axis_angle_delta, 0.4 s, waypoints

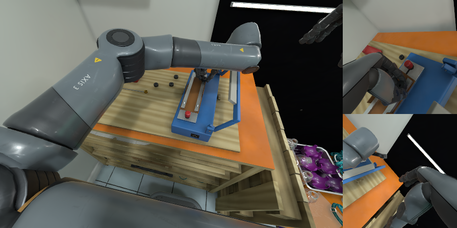R 523 -304 320, 0 0 -100, 97 26 0, 96, tips 17 -13 122, 29 106 123, 6 107 125, -18 107 121. L 632 -40 112, 0 0 -100, -49 -87 0, 15, tips 15 -30 123, 25 -61 125, 6 -63 124, -13 -42 57. Base. Camera 123 14 482, 59 12 -80, 19 -98 0

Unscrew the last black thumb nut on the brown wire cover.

right position: 0.0 0.0 0.0; thumb: 0.0 0.0 0.0; index: 0.0 0.0 0.0; middle: 0.0 0.0 0.0; ring: 0.0 0.0 0.0
left position: -0.1 0.0 0.1; rotation: 0.02 -0.01 1.00 11.6; gripper: 0.1; thumb: 0.4 -2.1 -0.7; index: -0.1 1.2 -0.4; middle: 0.0 0.9 -0.3; ring: 0.0 0.0 0.0
base: 0.0 0.0 0.0
